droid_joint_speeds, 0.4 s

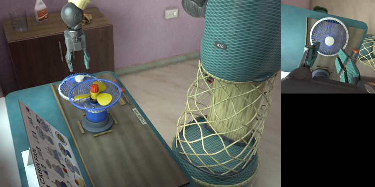R joints 149 17 -9 109 -16 -39 115, 678 -416 156, -1 0 -100, -87 49 1, 59. Torso joints 556. Camera 1384 551 864, -61 -53 -59, -66 75 2

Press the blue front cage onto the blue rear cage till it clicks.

[-0.10, 0.17, 0.00, 0.03, -0.20, 0.13, -0.31, 0.48, 0.000]
